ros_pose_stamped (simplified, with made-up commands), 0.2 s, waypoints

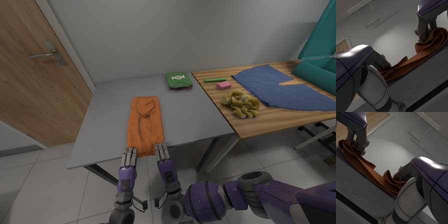R 407 -23 758, 96 5 -26, 25 13 96, 63, tips 15 8 124, 21 87 126, 4 86 125, -13 86 122. L 410 98 758, 96 -12 -26, -24 15 -96, 62, tips 15 -9 124, 21 -85 125, 4 -87 125, -13 -84 122. Base. Head -11 47. Camera 174 -16 1283, 67 -14 -73, -20 -98 0
right_pose: {position: {x: 0.4068, y: -0.0226, z: 0.7579}, orientation: {x: 0.513, y: 0.607, z: 0.415, w: 0.443}}
right_gripper: {position: 0.0631}
right_thumb: {thumb_x: 0.0151, thumb_y: 0.0085, thumb_z: 0.1244}
right_index: {index_x: 0.0209, index_y: 0.0874, index_z: 0.1255}
right_middle: {middle_x: 0.0041, middle_y: 0.0857, middle_z: 0.1252}
right_ring: {ring_x: -0.0129, ring_y: 0.0856, ring_z: 0.1217}
left_pose: {position: {x: 0.4104, y: 0.0976, z: 0.7582}, orientation: {x: -0.489, y: 0.625, z: -0.434, w: 0.427}}
left_gripper: {position: 0.0620}
left_thumb: {thumb_x: 0.0154, thumb_y: -0.0092, thumb_z: 0.1245}
left_index: {index_x: 0.0208, index_y: -0.0850, index_z: 0.1253}
left_middle: {middle_x: 0.0040, middle_y: -0.0873, middle_z: 0.1252}
left_ring: {ring_x: -0.0127, ring_y: -0.0839, ring_z: 0.1216}
base: {forward: 0.0000, left: 0.0000, turn_left: 0.000}
head: {pan: -0.200, tilt: 0.821}

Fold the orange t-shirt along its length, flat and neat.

right_pose: {position: {x: 0.4080, y: -0.0230, z: 0.7579}, orientation: {x: 0.502, y: 0.592, z: 0.428, w: 0.464}}
right_gripper: {position: 0.0564}
right_thumb: {thumb_x: 0.0151, thumb_y: 0.0117, thumb_z: 0.1244}
right_index: {index_x: 0.0209, index_y: 0.0834, index_z: 0.1255}
right_middle: {middle_x: 0.0041, middle_y: 0.0817, middle_z: 0.1252}
right_ring: {ring_x: -0.0129, ring_y: 0.0830, ring_z: 0.1217}
left_pose: {position: {x: 0.4116, y: 0.0974, z: 0.7580}, orientation: {x: -0.477, y: 0.613, z: -0.447, w: 0.443}}
left_gripper: {position: 0.0551}
left_thumb: {thumb_x: 0.0154, thumb_y: -0.0152, thumb_z: 0.1245}
left_index: {index_x: 0.0208, index_y: -0.0810, index_z: 0.1252}
left_middle: {middle_x: 0.0040, middle_y: -0.0843, middle_z: 0.1252}
left_ring: {ring_x: -0.0129, ring_y: -0.0812, ring_z: 0.1216}
head: {pan: -0.197, tilt: 0.821}
